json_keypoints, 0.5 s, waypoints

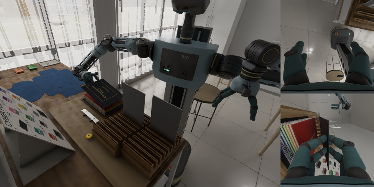R 305 -439 118, 19 98 5, 1 -5 100, 0, tips 18 -6 129, 19 6 131, -19 7 131, -19 -6 130. L 273 298 234, 0 0 -100, 0 -100 0, 112, tips 19 66 131, 19 -66 131, -19 -66 131, -19 66 131. Base. Camera 854 209 576, -72 -42 -55, -53 85 5
{"right": {"points": [282.5, -557.0, 112.0, 305.1, -438.8, 107.6, 305.3, -439.8, 127.6], "thumb": [18.5, -6.3, 129.2], "index": [18.6, 6.0, 130.9], "middle": [-18.6, 6.6, 130.7], "ring": [-18.6, -5.8, 129.9]}, "left": {"points": [273.1, 297.5, 353.9, 272.8, 231.7, 233.9, 272.8, 363.4, 233.9], "thumb": [18.6, 66.1, 131.0], "index": [18.6, -66.1, 131.0], "middle": [-18.6, -66.1, 131.0], "ring": [-18.6, 66.1, 131.0]}, "base": [0.0, 0.0, 0.000]}

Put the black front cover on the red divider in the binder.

{"right": {"points": [280.3, -557.4, 92.9, 303.0, -439.5, 84.2, 303.2, -439.8, 104.2], "thumb": [18.5, 12.9, 118.9], "index": [18.6, -27.5, 105.1], "middle": [-18.6, -27.4, 104.7], "ring": [-18.6, 25.2, 107.9]}, "left": {"points": [273.4, 297.6, 353.7, 273.3, 231.8, 233.7, 273.3, 363.5, 233.8]}, "base": [0.1, 0.1, 0.000]}
